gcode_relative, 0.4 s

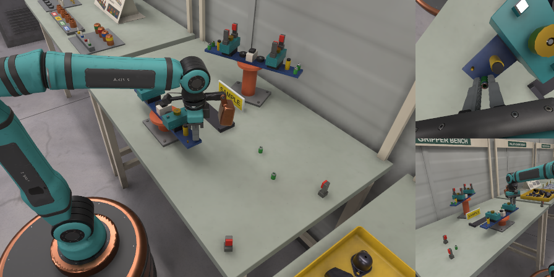R 520 -93 101, 1 0 -100, 36 93 0, 14. Base. Camera 221 -806 787, 32 67 -67, 90 -44 0

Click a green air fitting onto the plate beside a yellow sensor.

G91 G1 X0.1 Y0.0 Z-2.4 A0.0 B0.0 C0.0 S0.4
